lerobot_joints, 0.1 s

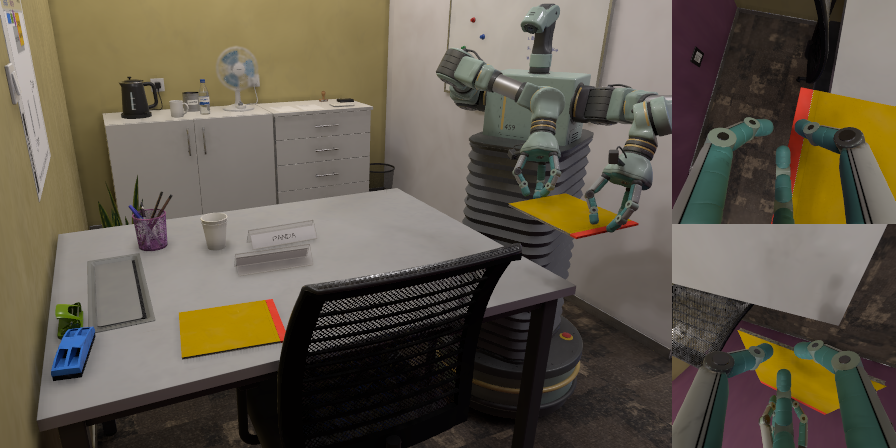R joints 111 -12 -106 85 100 -77 -3, 527 205 224, 51 18 -84, -56 81 -16, 29, tips 0 -23 147, 20 10 146, -19 11 146. L joints 106 58 -106 85 -108 70 -67, 639 394 222, 49 -12 -87, 18 -95 23, 30, tips 0 23 147, 20 -11 147, -20 -13 146. Torso joints 304. Base. Camera 1822 609 625, -73 -58 -36, -62 78 0
{"right_j1.pos": 110.6, "right_j2.pos": -11.6, "right_j3.pos": -105.6, "right_j4.pos": 84.5, "right_j5.pos": 100.1, "right_j6.pos": -76.8, "right_j7.pos": -3.1, "right_grip.pos": 21, "right_thumb_x.pos": 0.0, "right_thumb_y.pos": -22.7, "right_thumb_z.pos": 146.7, "right_index_x.pos": 20.5, "right_index_y.pos": 10.1, "right_index_z.pos": 146.4, "right_middle_x.pos": -19.4, "right_middle_y.pos": 11.0, "right_middle_z.pos": 146.3, "left_j1.pos": 106.2, "left_j2.pos": 57.7, "left_j3.pos": -105.5, "left_j4.pos": 84.7, "left_j5.pos": -108.0, "left_j6.pos": 70.0, "left_j7.pos": -67.5, "left_grip.pos": 21, "left_thumb_x.pos": 0.0, "left_thumb_y.pos": 22.8, "left_thumb_z.pos": 146.8, "left_index_x.pos": 19.7, "left_index_y.pos": -11.5, "left_index_z.pos": 146.5, "left_middle_x.pos": -19.8, "left_middle_y.pos": -12.7, "left_middle_z.pos": 146.3, "t1.pos": 304.0, "forward.pos": 0.0, "left.pos": 0.0, "turn_left.pos": 0.0}

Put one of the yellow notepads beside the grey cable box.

{"right_j1.pos": 110.4, "right_j2.pos": -11.8, "right_j3.pos": -105.5, "right_j4.pos": 84.1, "right_j5.pos": 98.9, "right_j6.pos": -76.2, "right_j7.pos": -2.4, "right_grip.pos": 20, "right_thumb_x.pos": 0.0, "right_thumb_y.pos": -22.9, "right_thumb_z.pos": 146.0, "right_index_x.pos": -2.3, "right_index_y.pos": 21.2, "right_index_z.pos": 139.4, "right_middle_x.pos": -19.8, "right_middle_y.pos": 11.1, "right_middle_z.pos": 146.4, "left_j1.pos": 106.4, "left_j2.pos": 57.5, "left_j3.pos": -105.4, "left_j4.pos": 85.4, "left_j5.pos": -107.5, "left_j6.pos": 70.6, "left_j7.pos": -66.5, "left_grip.pos": 27, "left_thumb_x.pos": 0.0, "left_thumb_y.pos": 23.0, "left_thumb_z.pos": 146.8, "left_index_x.pos": 19.9, "left_index_y.pos": -11.7, "left_index_z.pos": 146.7, "left_middle_x.pos": -36.9, "left_middle_y.pos": 6.8, "left_middle_z.pos": 144.2, "t1.pos": 304.0, "forward.pos": -14.7, "left.pos": -28.9, "turn_left.pos": 0.0}
